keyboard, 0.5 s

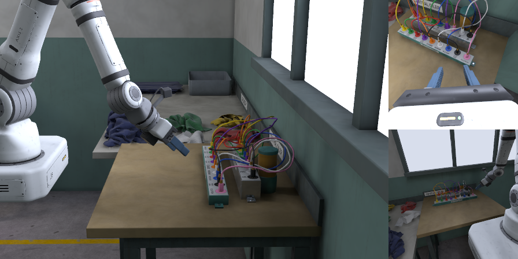R -42 403 1248, 59 71 37, 55 -2 -84, 50. Camera 1420, 0 27 96, 100 0 0

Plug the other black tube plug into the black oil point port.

esc
